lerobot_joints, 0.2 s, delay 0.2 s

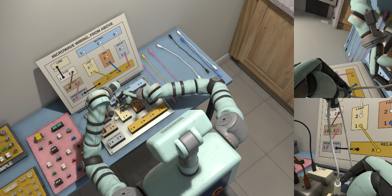R joints 55 43 -57 102 48 -31 93, 535 14 58, -4 80 -59, 99 13 11, 12, tips 13 22 105, 13 56 106, 6 37 62. L joints 61 18 -17 105 79 -108 3, 549 15 199, 50 0 -87, -20 97 -12, 0, tips 8 -38 105, 14 -41 105, 5 -38 53. Torso joints 234. Base. Camera -101 201 1289, 42 -23 -88, -58 -81 -6
{"right_j1.pos": 54.8, "right_j2.pos": 43.4, "right_j3.pos": -56.7, "right_j4.pos": 101.8, "right_j5.pos": 48.1, "right_j6.pos": -31.1, "right_j7.pos": 92.7, "right_grip.pos": 14, "right_thumb_x.pos": 12.9, "right_thumb_y.pos": 22.2, "right_thumb_z.pos": 104.5, "right_index_x.pos": 13.1, "right_index_y.pos": 55.9, "right_index_z.pos": 105.8, "right_middle_x.pos": 5.7, "right_middle_y.pos": 37.0, "right_middle_z.pos": 62.0, "left_j1.pos": 60.7, "left_j2.pos": 18.0, "left_j3.pos": -17.0, "left_j4.pos": 105.2, "left_j5.pos": 79.0, "left_j6.pos": -107.9, "left_j7.pos": 2.7, "left_grip.pos": 0, "left_thumb_x.pos": 7.8, "left_thumb_y.pos": -37.6, "left_thumb_z.pos": 104.6, "left_index_x.pos": 14.4, "left_index_y.pos": -40.5, "left_index_z.pos": 104.7, "left_middle_x.pos": 5.4, "left_middle_y.pos": -38.0, "left_middle_z.pos": 52.7, "t1.pos": 234.1, "forward.pos": 0.0, "left.pos": 0.0, "turn_left.pos": 0.0}

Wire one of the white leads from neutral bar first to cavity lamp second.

{"right_j1.pos": 55.6, "right_j2.pos": 43.1, "right_j3.pos": -56.9, "right_j4.pos": 101.2, "right_j5.pos": 48.6, "right_j6.pos": -31.2, "right_j7.pos": 92.6, "right_grip.pos": 15, "right_thumb_x.pos": 12.8, "right_thumb_y.pos": 22.4, "right_thumb_z.pos": 104.5, "right_index_x.pos": 13.0, "right_index_y.pos": 55.9, "right_index_z.pos": 105.8, "right_middle_x.pos": 5.7, "right_middle_y.pos": 37.0, "right_middle_z.pos": 61.9, "left_j1.pos": 60.7, "left_j2.pos": 18.0, "left_j3.pos": -17.0, "left_j4.pos": 105.3, "left_j5.pos": 79.0, "left_j6.pos": -107.9, "left_j7.pos": 2.7, "left_grip.pos": 0, "left_thumb_x.pos": 14.0, "left_thumb_y.pos": -52.8, "left_thumb_z.pos": 99.4, "left_index_x.pos": 17.0, "left_index_y.pos": -27.8, "left_index_z.pos": 98.8, "left_middle_x.pos": 5.4, "left_middle_y.pos": -37.9, "left_middle_z.pos": 52.7, "t1.pos": 234.1, "forward.pos": 0.0, "left.pos": 0.0, "turn_left.pos": 0.0}
